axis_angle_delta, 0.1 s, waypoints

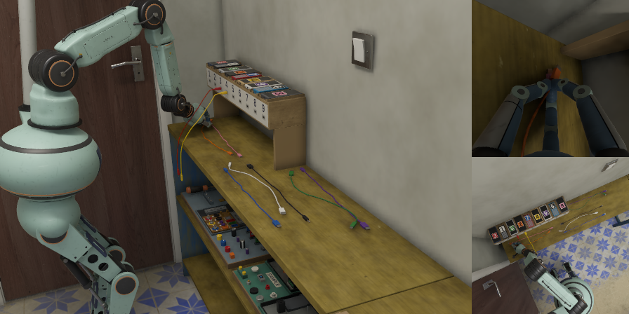R 563 247 777, 69 47 -55, 72 -55 42, 0, tips 0 -5 148, 6 4 147, -7 6 146. Base. Camera -199 -1724 1460, 38 85 -37, 90 -43 -5

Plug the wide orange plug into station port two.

position: 0.0 0.0 1.4; rotation: -0.56 0.83 0.09 0.1; thumb: 0.0 0.9 -0.5; index: -0.8 -0.5 -0.5; middle: 0.7 -0.6 -0.4
base: 0.0 0.0 0.0
